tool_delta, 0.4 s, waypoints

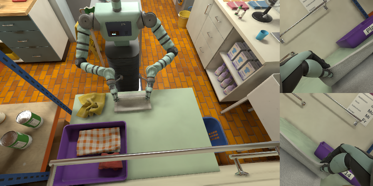R -152 814 414, 24 83 -51, 7 -54 -84, 0, tips 10 34 105, 18 41 105, 3 43 106. L 58 815 430, -16 83 -54, -7 53 84, 0, tips 12 -35 106, 19 -44 106, 5 -43 107. Base. Camera 1716, 1 86 50, 100 -1 0

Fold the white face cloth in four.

R501465493490501497500t506531484i497480490m501488493 L501536494510501502500t504466483i496523488m499512493 B500500500
